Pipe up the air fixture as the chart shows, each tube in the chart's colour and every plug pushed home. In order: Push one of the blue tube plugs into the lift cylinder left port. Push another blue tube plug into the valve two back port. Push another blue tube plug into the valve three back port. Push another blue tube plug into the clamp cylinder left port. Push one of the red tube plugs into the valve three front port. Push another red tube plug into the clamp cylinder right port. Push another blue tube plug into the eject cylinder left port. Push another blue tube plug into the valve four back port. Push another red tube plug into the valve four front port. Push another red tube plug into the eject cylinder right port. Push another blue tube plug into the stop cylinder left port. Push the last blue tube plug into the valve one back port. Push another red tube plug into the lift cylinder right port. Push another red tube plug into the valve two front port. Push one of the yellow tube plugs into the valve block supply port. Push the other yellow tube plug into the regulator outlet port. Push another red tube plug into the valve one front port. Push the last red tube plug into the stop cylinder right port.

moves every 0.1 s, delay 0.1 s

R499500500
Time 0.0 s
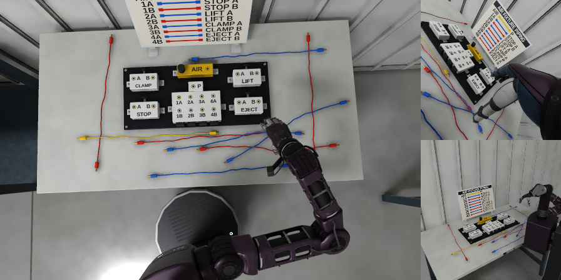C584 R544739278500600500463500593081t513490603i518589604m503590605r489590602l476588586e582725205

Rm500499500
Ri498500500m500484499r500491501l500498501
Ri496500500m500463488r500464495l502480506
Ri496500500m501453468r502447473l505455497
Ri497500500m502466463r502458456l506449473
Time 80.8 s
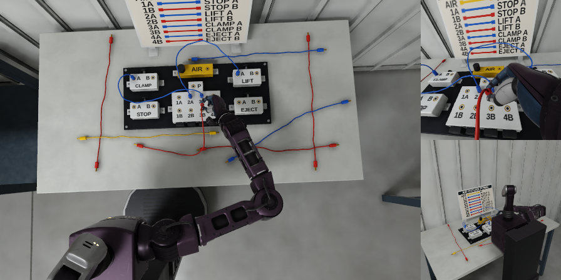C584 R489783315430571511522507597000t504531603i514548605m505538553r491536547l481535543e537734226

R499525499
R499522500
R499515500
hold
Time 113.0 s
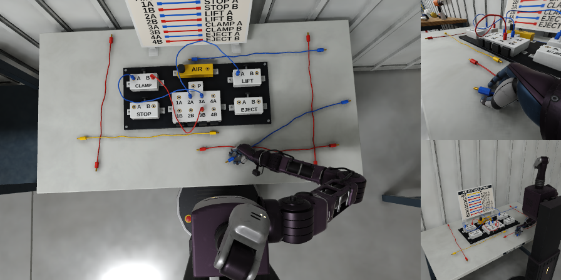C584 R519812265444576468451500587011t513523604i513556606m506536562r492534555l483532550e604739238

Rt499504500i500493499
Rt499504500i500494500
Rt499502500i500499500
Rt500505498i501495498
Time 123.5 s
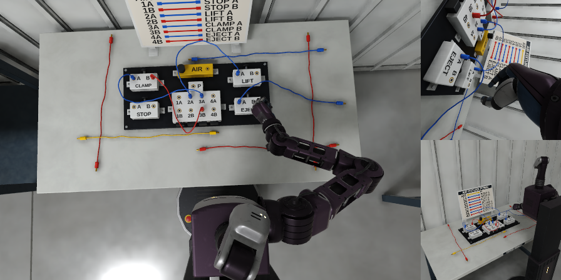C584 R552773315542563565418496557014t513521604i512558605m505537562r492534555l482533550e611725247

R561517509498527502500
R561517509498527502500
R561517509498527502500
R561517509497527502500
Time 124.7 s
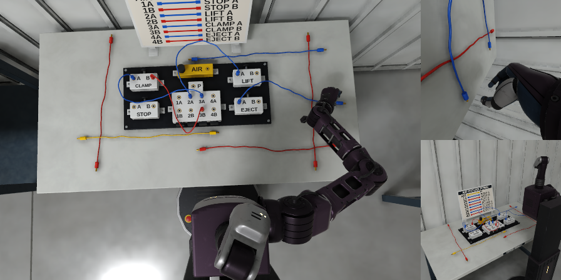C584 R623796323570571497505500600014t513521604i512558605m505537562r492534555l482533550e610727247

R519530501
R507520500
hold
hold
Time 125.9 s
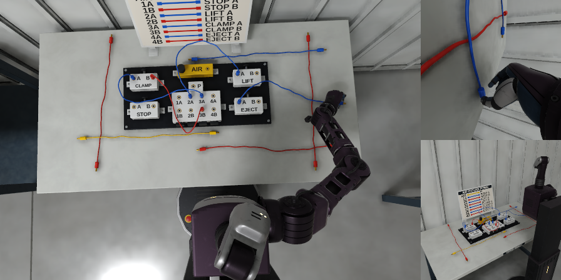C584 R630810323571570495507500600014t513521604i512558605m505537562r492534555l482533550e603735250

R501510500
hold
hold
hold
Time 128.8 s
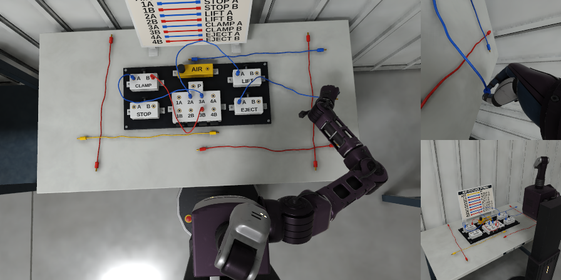C584 R610790324551586497509498600003t512528604i514549605m506538553r492535548l482535543e612724247

R438473502503502522500t503524490i504476488
R437474503503502522500t504524490
R437474503503502522500e496500509
R438474503503501522500
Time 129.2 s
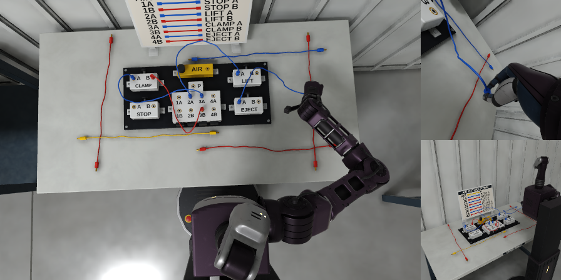C584 R586781325525597500513497599002t512528604i514549605m506538553r491536547l482535543e611723248

R438474503503501523500
R437475502503502523500
R438475502503502522500
R437476502503502522500
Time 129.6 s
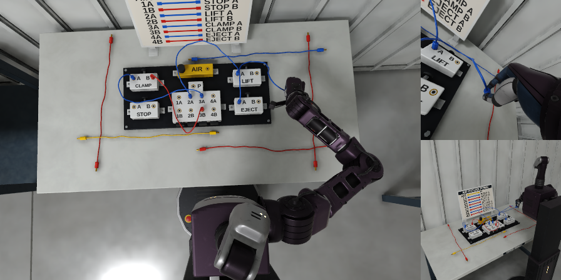C584 R562771326496600504516496599002t512528604i514549605m506538553r491536547l482535543e607726253

R437479502503501522500
R436484502503501522500e478518514
R435488502503501522500
R434494502503502522500
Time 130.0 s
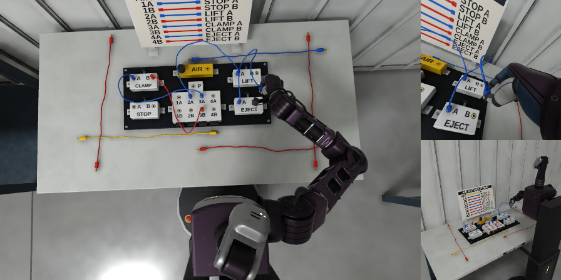C584 R537765327468595508519498598002t512528604i514549605m506538553r491536547l482535543e599734258

R433498502503502522500
R434505502503502522500t505524490
R436511502504502522500e461531498
R446521501503501519500
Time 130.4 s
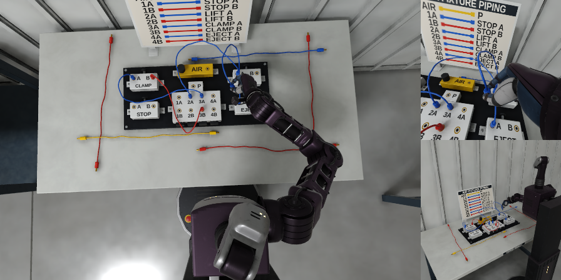C584 R511765329443581513522500598003t512528604i514549605m506538553r491536547l482535543e584746260

R462530500503501514500
R478537499502501508500
R491539499501501504500
R498535499
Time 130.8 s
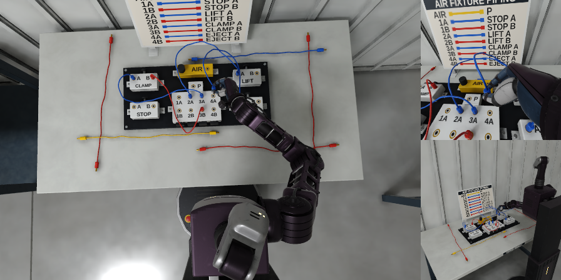C584 R500777329433572515523500597003t513528604i514549605m506538553r491536547l482535543e575753255

R500527499
R500521500t504521492i503479490
R500519499t504513495i502486494r500501499l500501499
R499518499t504510497i501489496
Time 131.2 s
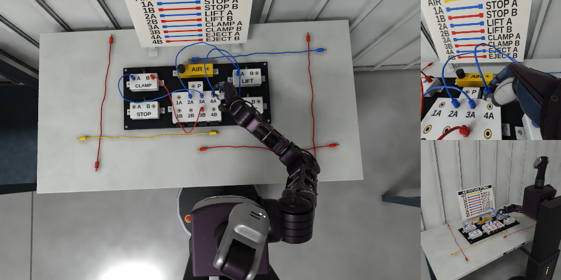C584 R500787329432572515523501597003t513528604i514549605m506538553r491536547l482535543e574755253

R499517499t503511497
R499513500
Rt500512496
hold
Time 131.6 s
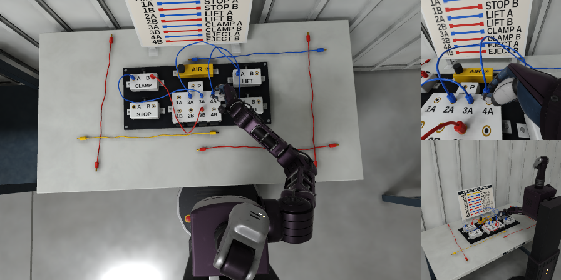C584 R500792329432572515523501597004t516527605i513549605m506538553r491536546l481536542e572757251

hold
hold
R500503499503500499500t499511497
R500505499506500499500
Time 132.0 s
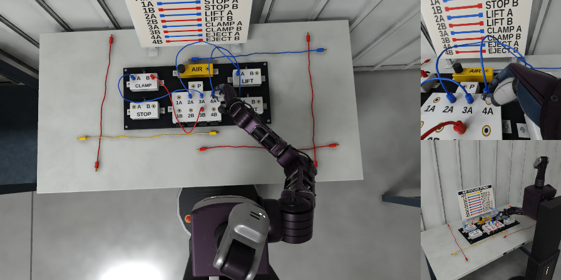C584 R500792329433572516523500597004t515527604i513549605m506538553r491536546l481536542e572757251

hold
hold
hold
hold
R499501500502500500500
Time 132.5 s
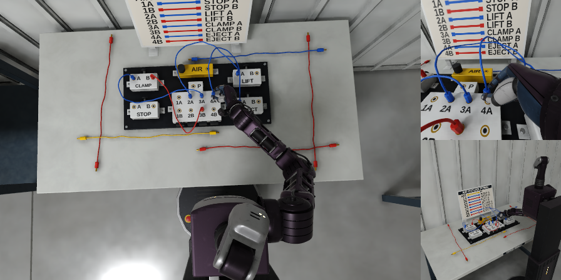C584 R501793329433572519523495597004t514527605i513549605m506538553r491536546l481536542e571758249

R499502499504500500500
R499502499t499512496
R499502500502500500500
R499503500
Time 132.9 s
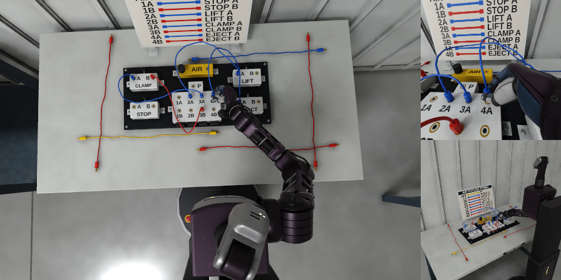C584 R500794329433571522523492597004t514527605i513549605m506538553r491536546l481536542e570759248

R499505500
R500505499500500500500
Rt499514495i502486494
Rt499516494i503483493
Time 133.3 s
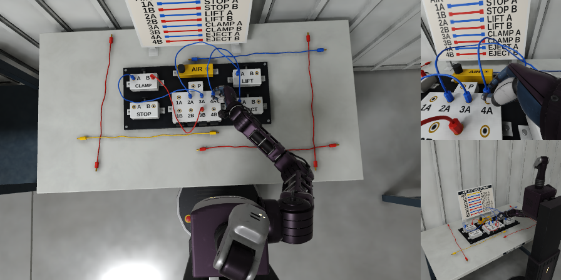C584 R500794329432570522523491597003t514527604i513549605m506538553r491536546l481536542e570759247

Rt499518493i503481492
Rt500521492i504479491
Rt500523490i502477488
R499502501t500524490i501476488
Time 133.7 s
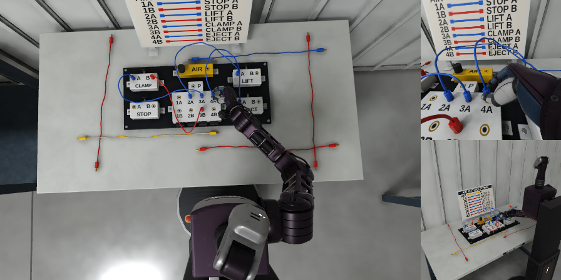C584 R500794329432570522523491597003t514528604i514548605m506538553r491536546l481536542e570759247

hold
hold
R500501500e503498503
R500498500
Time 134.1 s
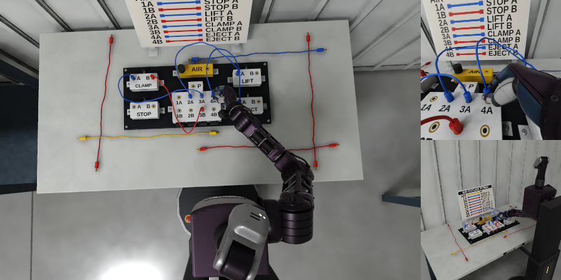C584 R500794329432570522523491597003t513528604i514548605m506538553r491536546l481536542e570759248

R499496500
R499494500t502522491i504477489
Rt502515495i502484493
R499497500t502510497i502488496
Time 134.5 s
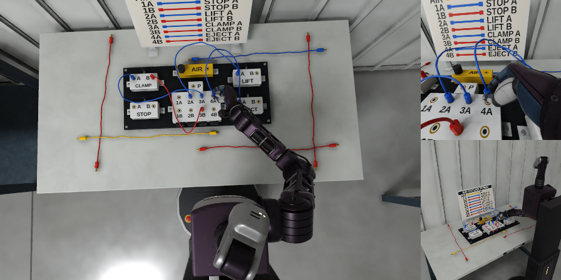C584 R501793329433571522523492597003t512528604i513548605m506538553r491536546l481536542e572758248

hold
Rt502511497
hold
hold
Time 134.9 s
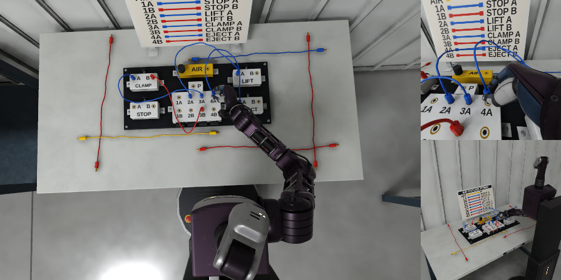C584 R501793329433571522523492597004t512527605i514548606m506538553r491536546l481536542e571758248

hold
R499500500497500502500
R499501500494500504500
R499501500491500506500
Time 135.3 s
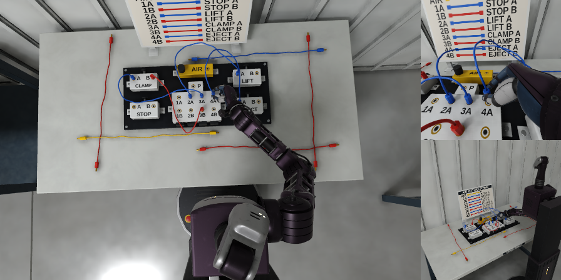C584 R500793329431570520523495597004t512527605i514548606m506538553r491536546l481536542e572757250

R500502500491500506500
R500502500
R499504500
R498505499t503512496i501489495
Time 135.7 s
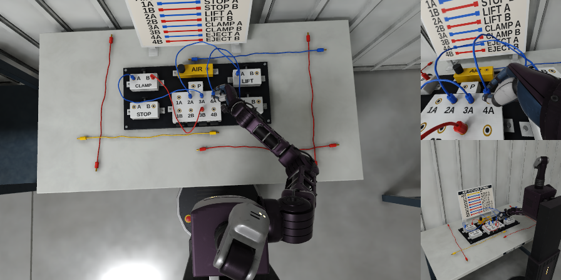C584 R500794329427567514523504597004t512527605i514548606m506538553r491536546l481536542e573756252

R498506499
hold
hold
hold
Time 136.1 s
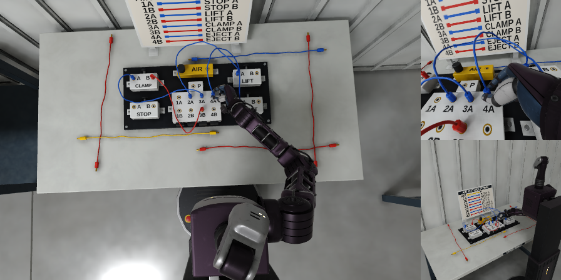C584 R500795329427567514523504597004t513527604i514548605m506538553r491536546l481536542e573756251

R499503499
R499505499
R499506499t501513496i502488495
R499506500t501516495i502485494
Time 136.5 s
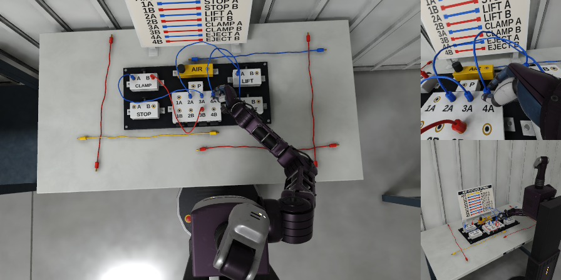C584 R500796329427567514523504597004t514527604i514548605m506538553r491536546l481536542e572757251

R499506500t501518494i503483493
R499505499t501521492i503481492
R499505499t501523491i503479490
R499505499t501525490i500476488
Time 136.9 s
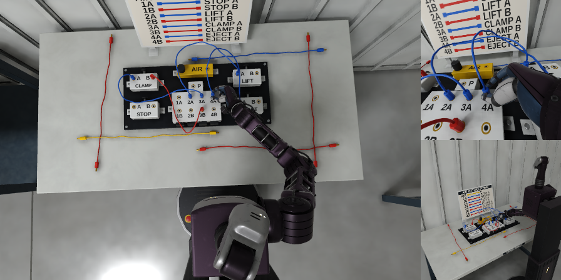C584 R500797329427567514523504597003t515527604i517548605m506538553r491536546l481536542e572757251

R498507500
R498508499i504477488
R499510498
R499511498
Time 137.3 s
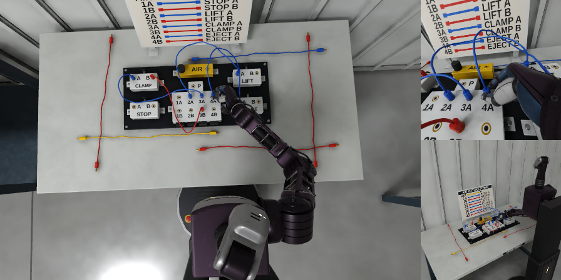C584 R500797329427566515523503597003t515527605i514547605m506538553r491536546l481536542e571757251

R498512498
R498513498
R498511498t498525489i504478489
R498511497
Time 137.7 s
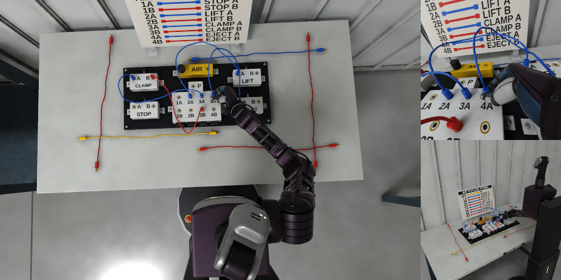C584 R501799329427566515523503597003t517527605i514547605m506538553r491536546l481536542e571757251

hold
Rt499525489
R498510498
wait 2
R497505499
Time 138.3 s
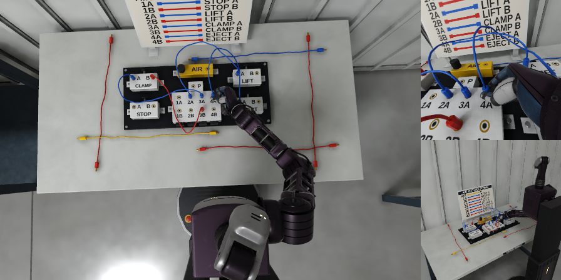C584 R501799329427566515523503597002t518528604i515548605m506538553r491536546l481536542e571758250

R498501500
R498499500
R498498500t498518493i502482492
Rt500507498i501493498
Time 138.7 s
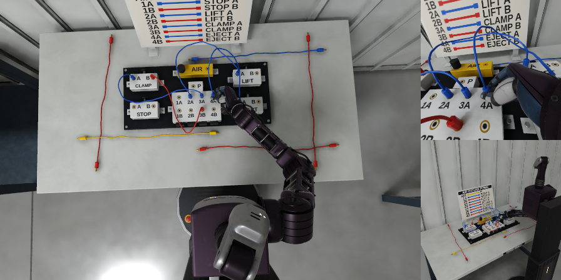C584 R501799329427567514523504597003t517528604i515549605m506538553r491536546l481536542e571757250

Rt501499500i499501500
Rt501497500i499503500
Rt501496500i500505500
Rt498494500i499507500m500499504r500499503l500500502
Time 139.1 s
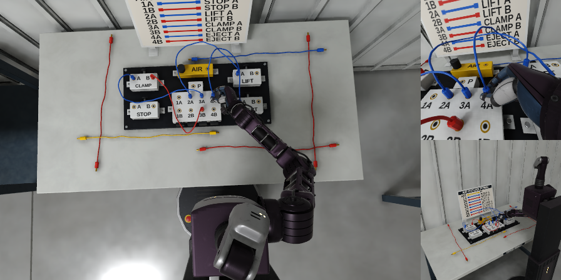C584 R500799329427567514523504597008t518525604i515552605m506538553r491536546l481536542e571757251

R499500500t496496500m500500505r500497504l500499503
Rm500500505r500499504l500498503
Ri499501500m500500505r500499502l501498505
Rt498500500r500500502l501499503
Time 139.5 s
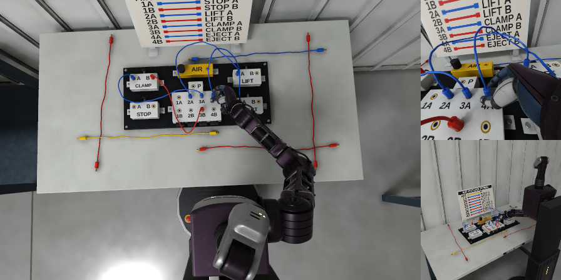C584 R500799329427567514523504597014t514521604i513558605m506537559r491534551l481534546e571757251

Rt499500500m500499503l500500502
Rr500500502l500500501
Rl500500501
Rr500500502
Rl501500501
Rr500500502
R502496499
R508488498
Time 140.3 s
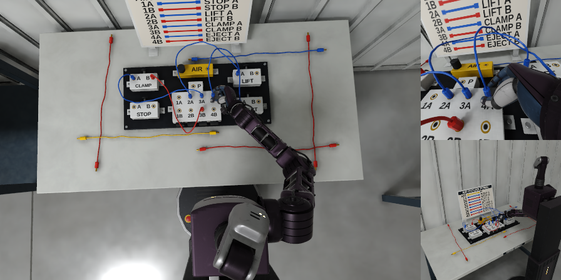C584 R500799329427567514523504597014t513521604i513558605m506536562r491534555l482533550e571757251

R513477497
R514466497e525487504
R513455497
R512445498
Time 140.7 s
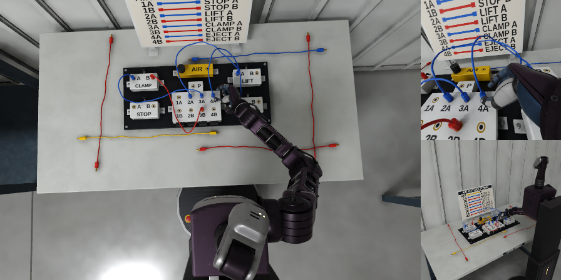C584 R505789328427567514523504597014t513521604i513558605m506536562r491534555l482533550e580753251

R515440495499499497500
R520440491499498490500
R531450485499496483500
R543467479499495479500e541462504
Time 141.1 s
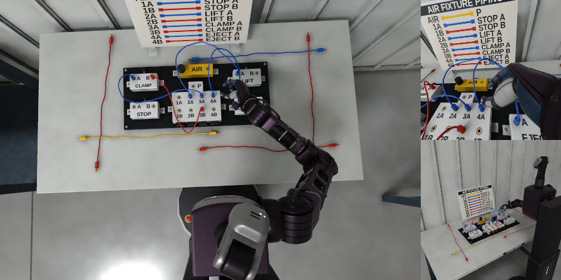C584 R512767326433573513522503597014t513521604i513558605m506536562r491534555l482533550e591744255

R553483474499495477500e545460493
R558492471499495476500e544459485
R558497471499495475500
R557499472499495475500
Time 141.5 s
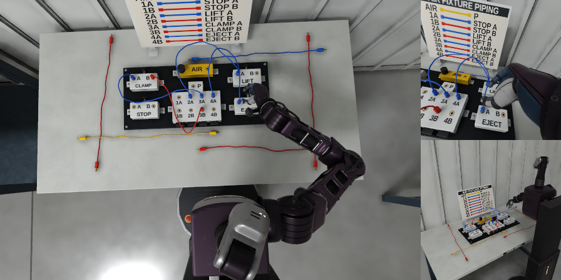C584 R533761316456589509517498599014t513521604i513558605m506536562r491534555l482533550e607729251

R557504472498495475500
R556511473498495476500
R555518473499495475500
R552523474499495476500
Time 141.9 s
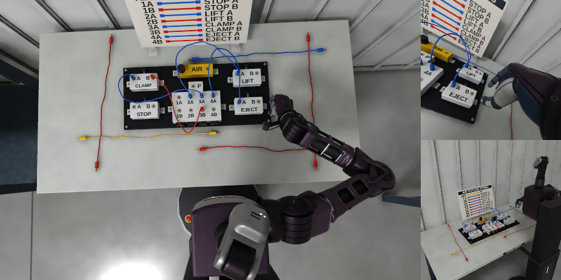C584 R556764306486599506509496599014t513521604i513558605m506536562r491534555l482533550e617716241

R552526474499496475500
R552528474499496476500
R552528474499496475500
R552528474499496475500
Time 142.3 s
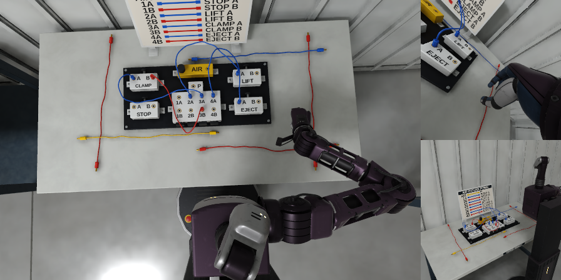C584 R577774296517598505502495600014t513521604i513558605m506536562r491534555l482533550e622707233

R552528474499496475500
R552528475499496476500
R552530475499495476500
R551531475499495476500
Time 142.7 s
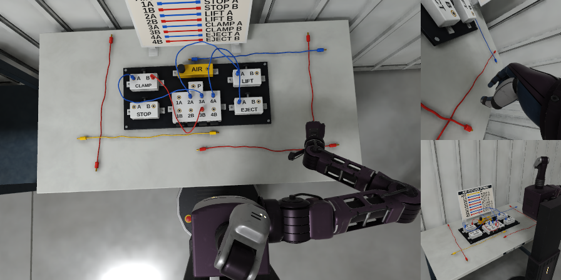C584 R598784286547588506495496600014t513521604i513558605m506536562r491534555l482533550e623704229

R546535478499496479500
R540539483499498485500
R529539489499499492500
R517533495
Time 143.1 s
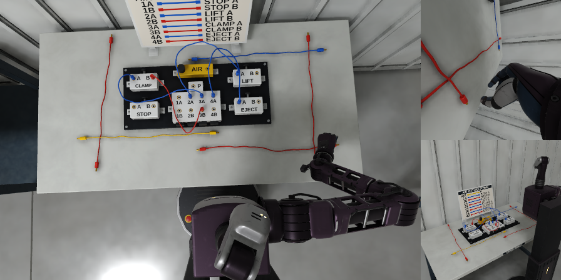C584 R616797278566575507489500599014t513521604i513558605m506536562r491534555l482533550e621711227

R507522498
hold
R499502500
hold
